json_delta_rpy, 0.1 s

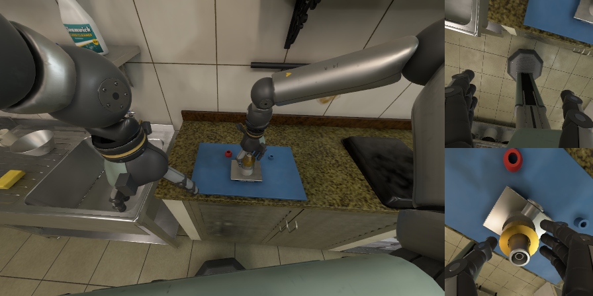R 508 -157 114, 3 0 -100, 51 -86 1, 66, tips 0 -43 145, 23 40 146, 0 41 146, -23 40 146. L 292 115 302, 0 0 -100, 0 -100 0, 126, tips 0 76 145, 23 -74 147, 0 -74 147, -23 -74 147. Base. Camera 133 -8 608, 67 -7 -74, -10 -99 0

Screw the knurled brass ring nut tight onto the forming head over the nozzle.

{"right": {"rotation": {"roll": -0.2, "pitch": 0.1, "yaw": 6.0}, "grip": 0.52}}
